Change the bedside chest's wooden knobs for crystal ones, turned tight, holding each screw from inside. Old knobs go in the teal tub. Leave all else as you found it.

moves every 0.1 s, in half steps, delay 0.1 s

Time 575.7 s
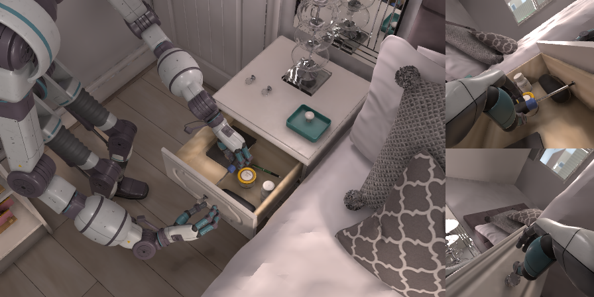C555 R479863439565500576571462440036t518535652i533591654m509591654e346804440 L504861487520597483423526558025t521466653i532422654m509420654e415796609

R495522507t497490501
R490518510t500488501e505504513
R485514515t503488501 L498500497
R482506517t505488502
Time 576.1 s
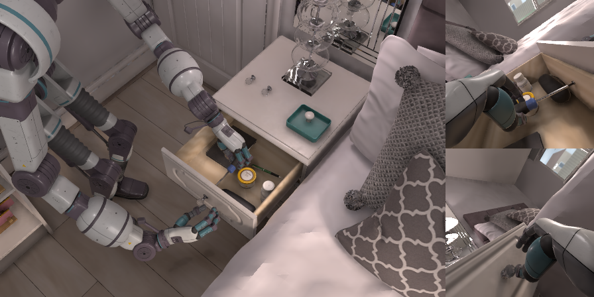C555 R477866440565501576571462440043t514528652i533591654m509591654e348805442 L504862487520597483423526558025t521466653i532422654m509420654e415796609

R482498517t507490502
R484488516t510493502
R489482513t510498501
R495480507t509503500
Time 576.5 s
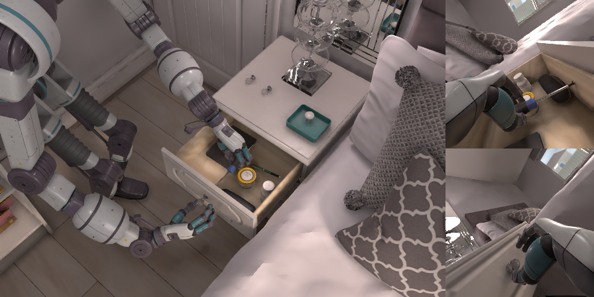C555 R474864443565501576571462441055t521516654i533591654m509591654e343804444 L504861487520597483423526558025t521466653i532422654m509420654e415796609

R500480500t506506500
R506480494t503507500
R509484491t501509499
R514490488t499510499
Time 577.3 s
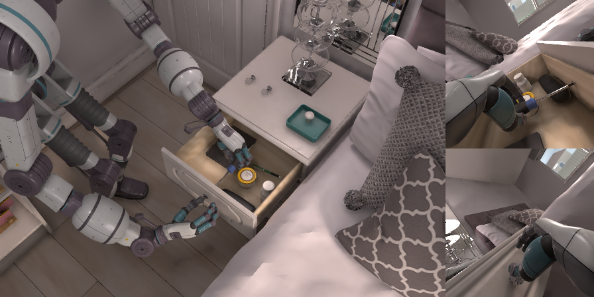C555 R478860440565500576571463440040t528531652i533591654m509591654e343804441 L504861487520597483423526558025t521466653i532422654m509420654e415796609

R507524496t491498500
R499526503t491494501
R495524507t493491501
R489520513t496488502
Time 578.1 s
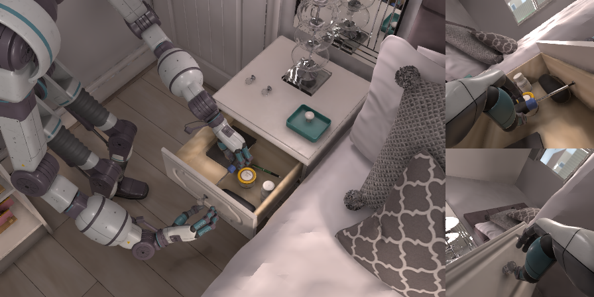C555 R475866442565501576571462441053t514518653i533591654m509591654e346805442 L504862487520597483423526558025t521466653i532422654m509420654e415796609

R489484513t510497501
R492480507t509502500e479498512
R498480501t507505500
R506480494t504507500
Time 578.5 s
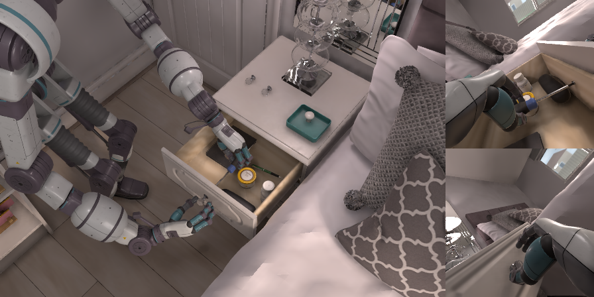C555 R474862444565501576571462440055t524516654i533591654m509591654e341804444 L504861487520597483423526558025t521466653i532422654m509420654e415796609

R510486492t501508500
R514490488t500509500
R517496486t497510499
R516504484t495510499
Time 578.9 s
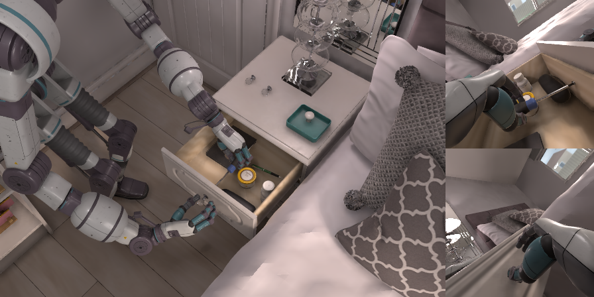C555 R476859442564500576571462440050t529521654i533591654m509591654e342804443 L504861487520597483423526558025t521466653i532422654m509420654e415796609

R515512485t492509499
R512520489t490504499
R507524496t489499500
R499526503t492495500
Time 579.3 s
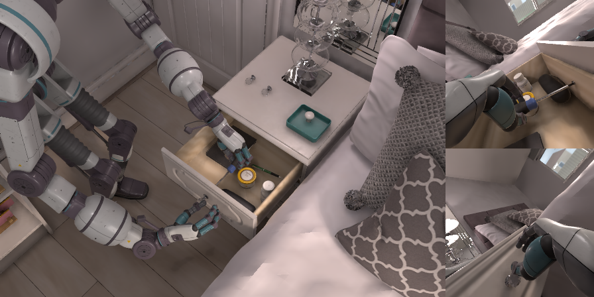C555 R479862439565500576571463440036t523535652i533591654m509591654e346804441 L504862487520597483423526558025t521466653i532422654m509420654e415796609

R497524506t494491501 L495498496
Rt496488501 L496498497
Rt499487502
Rt502487502
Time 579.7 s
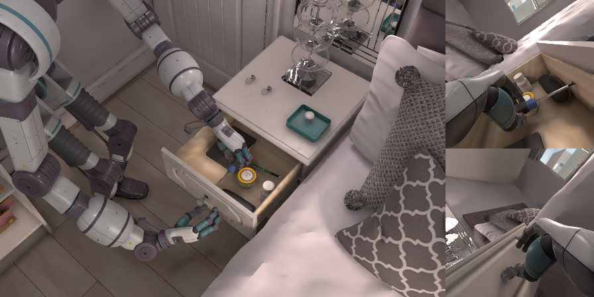C555 R479865439565501576571462440041t515530652i533591654m509591654e348805441 L504861487520597483423526558025t521466653i532422654m509420654e415796609

Rt505488502
Rt507489501
Rt509490501
Rt510492501
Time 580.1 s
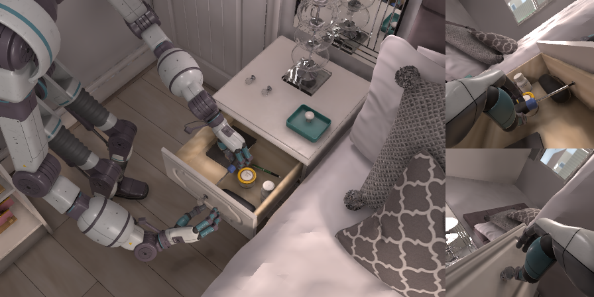C555 R479865439565501576571462441048t515523653i533591654m509591654e348805441 L504861487520597483423526558025t521466653i532422654m509420654e415796609

Rt511494501
R497500506t512495501
R492504511t513495501
R485506515t514495501
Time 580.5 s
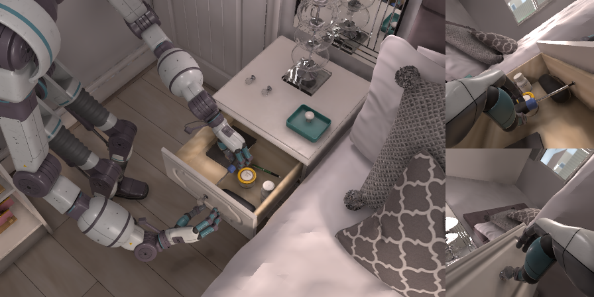C555 R479866439565501576570461441047t516524653i533591654m509591654e349805441 L504861487520597483423526558025t521466653i532422654m509420654e415796609

R481504520t514495501
R479496521t515495501
R483488519t516498501
R487482514t514504500
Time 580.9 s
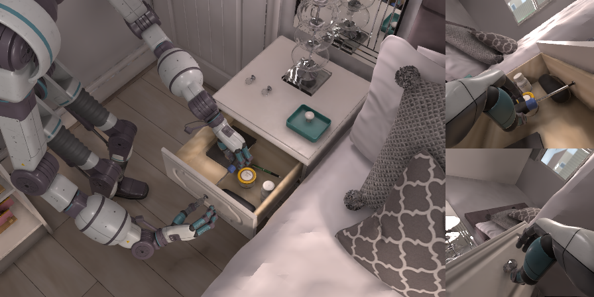C555 R475866443565501576571461441056t526515654i533591654m509591654e345805443 L504861487520597483423526558025t521466653i532422654m509420654e415796609

R495480507t507508500
R497482502t503508500
R503482496t493506500
R508484493t494504500
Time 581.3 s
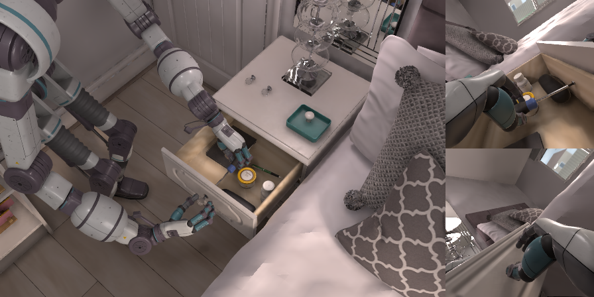C555 R474862444565501576571462440048t532523654i533591654m509591654e341804443 L504861487520597483423526558025t521466653i532422654m509420654e415796609

R512488489t492502499
R516494487t491503499
R515502485t490504499
R515510485t489504499
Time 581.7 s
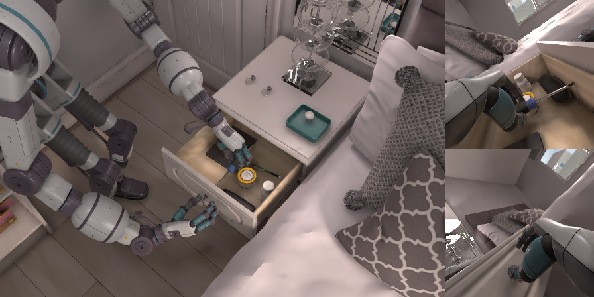C555 R477859441565500576571463440047t529524653i533591654m509591654e342804442 L504861487520597483423526558025t521466653i532422654m509420654e415796609

R514518488t487503499
R510524494t486499499
R501528502t488495500 L497500495
R495526507t492490501
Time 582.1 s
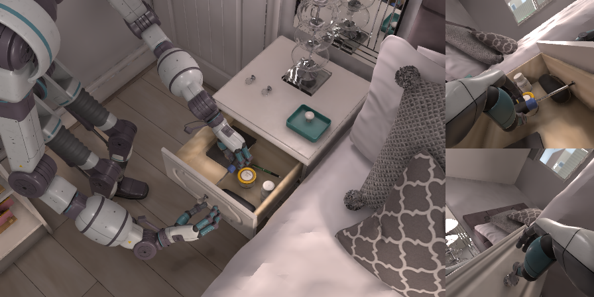C555 R479863439565501576571463440037t517534651i533591654m509591654e347804440 L504862487520597483423526558025t521466653i532422654m509420654e415796609

R491520512t497488501 L496498497
R487514514t502489501e502502515
R485506515t505492501e491502517
R483500514t507494501e484500513 L498500497
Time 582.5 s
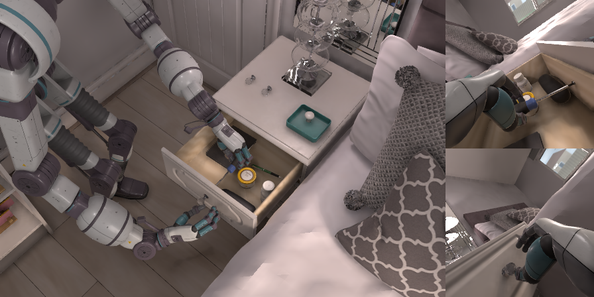C555 R477866441565501576571462440048t512524652i533591654m509591654e347805443 L504861487520597483423526558025t521466653i532422654m509420654e415796609

R483492514t509496502
R486484512t509499501
R493480508t510502501
R499478503t508506500
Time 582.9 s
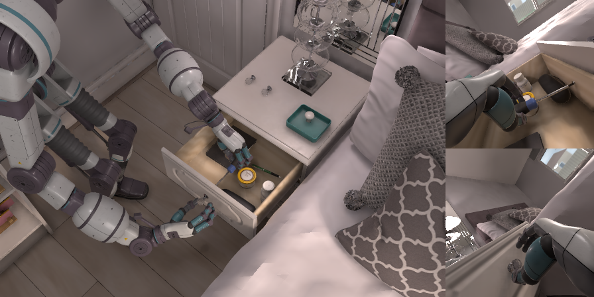C555 R474864444565501576571462441055t520516654i533591654m509591654e342804444 L504861487520597483423526558025t521466653i532422654m509420654e415796609

R504480495t506508500
R509482491t503510500
R511488487t500510500
R515494485t498510499
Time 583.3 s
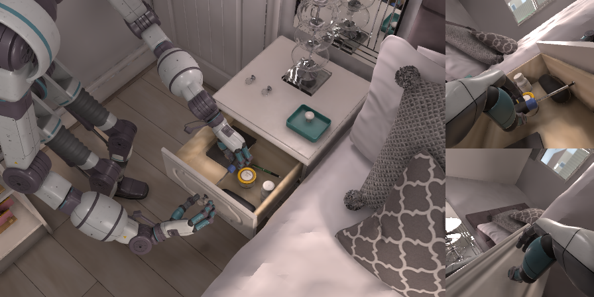C555 R475860443565501576571462441050t527521654i533591654m509591654e341804443 L504861487520597483423526558025t521466653i532422654m509420654e415796609

R516504484t496509499
R516510484t494509498
R514518488t491504499
R508522493t490499500
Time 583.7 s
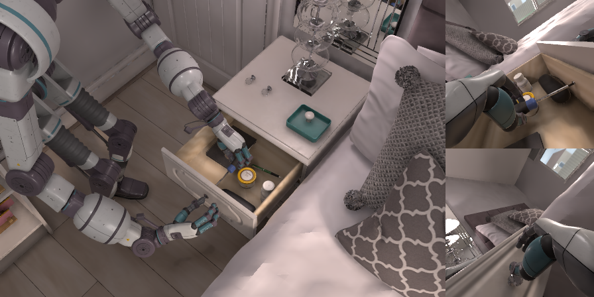C555 R479861440565500576571462440038t527533652i533591654m509591654e345804441 L504861487520597483423526558025t521466653i532422654m509420654e415796609

R502526499t490495500
R497526506t493491501
R491522512t495489501
R485518515t499487502
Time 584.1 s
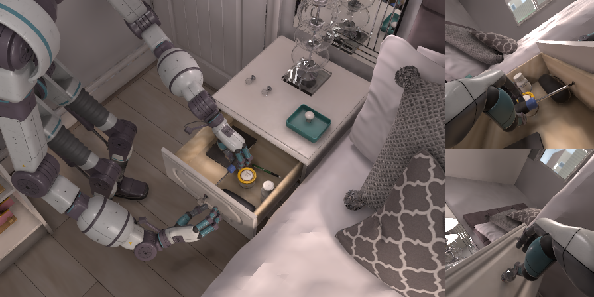C555 R478865440565501576571462440038t516533652i533591654m509591654e348805441 L504862487520597483423526558025t521466653i532422654m509420654e415796609

R482508517t502487502
R481502520t505486502
R483494519t508488501
R485486518t511487502
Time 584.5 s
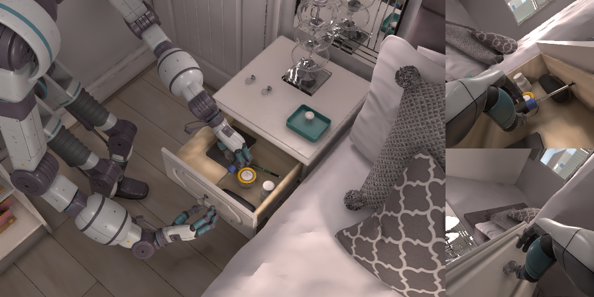C555 R475866442565501576571462441048t512523652i533591654m509591654e345805443 L504862487519597483423526558025t521466653i532422654m509420654e415796609

R492486511t513494501
Rt510501501
R499500498t506504500
R499502498t503506500
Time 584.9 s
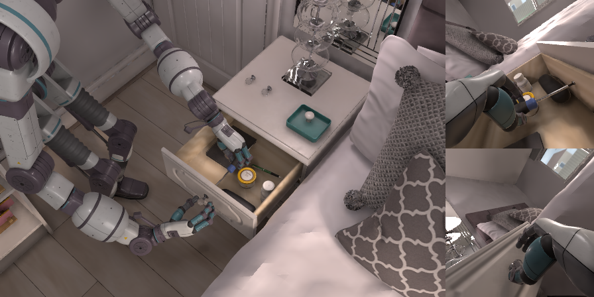C555 R474864444565501576571462440055t525516654i533591654m509591654e343804444 L504861487520597483423526558025t521466653i532422654m509420654e415796609

Rt501507500
Rt499508500
Rt498509499
Rt497509499
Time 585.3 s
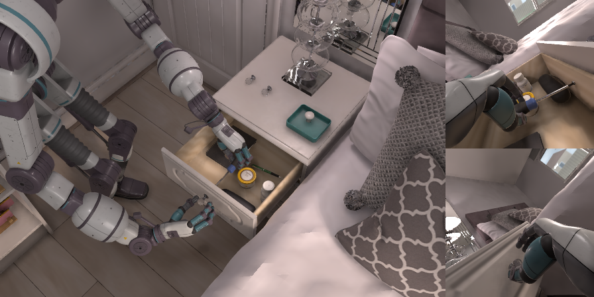C555 R474864444565501576571462440052t525519654i533591654m509591654e343804444 L504861487520597483423526558025t521466653i532422654m509420654e415796609

R498502501t496503499i500498500m500497500
R493504504t496502499i500496500m500495500
R486508508
R483510511t498500500i500496500m500495500
R484508513i500496500m500495500
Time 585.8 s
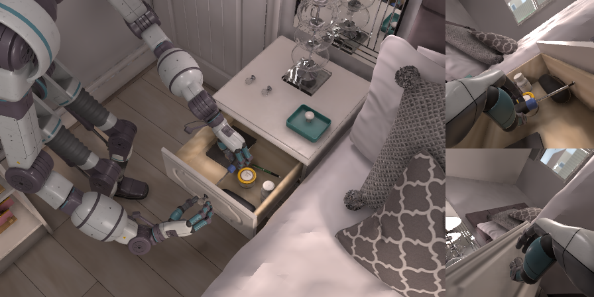C555 R472866446565501576571462440045t521521653i533587654m509586654e342804445 L504861487520597483423526558025t521466653i532422654m509420654e415796609

R489506509i500496500m500495500
R491504505i500496500m500495500
R497502502501500502500i500496500m500495500 Lt506462486
Ri500496500m499500500
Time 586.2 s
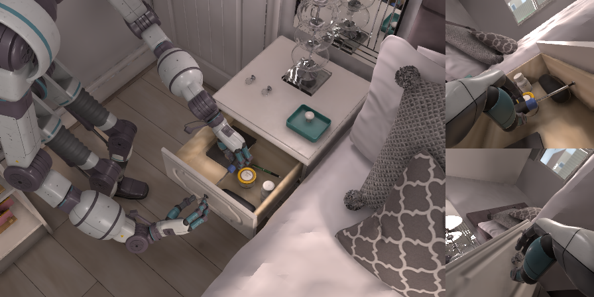C555 R470866447565501576571463440041t521520653i533582654m509580655e340804446 L504861487520597483423526558025t521466653i532422654m509420654e415796609

Ri500496500m500501500
R498500501499500498500i500496500m500501500
Rt500504500i500501500m500499500
Rt501512499i500497499m500495498
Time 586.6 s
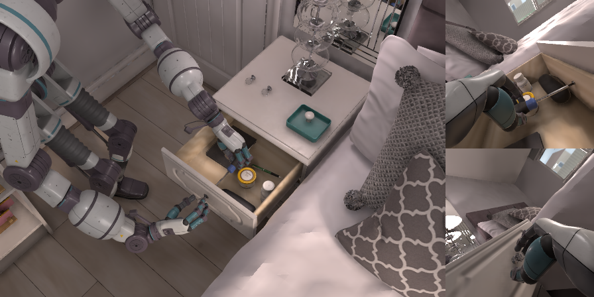C555 R470866447565501576571462440040t521520653i533579655m509581655e340804446 L504861487520597483423526558025t521466653i532422654m509420654e415796609

Rt502524496i499491497m499489496
Rt503534491i498485495m499484493
Rt503530490i498484495m499484493
Rt502526490i497482494m499481492
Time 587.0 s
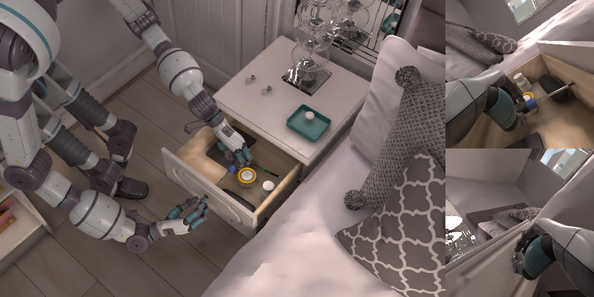C555 R470866447565501576571462440017t523540651i533576653m508577653e341804446 L504861487520597483423526558025t521466653i532422654m509420654e415795609

R497502499506500506500i497481494e491500505
R498502501514500517500t502526490i497480493m500480492e474496503
R497502502521500525500t503527490
R497502502523500529500
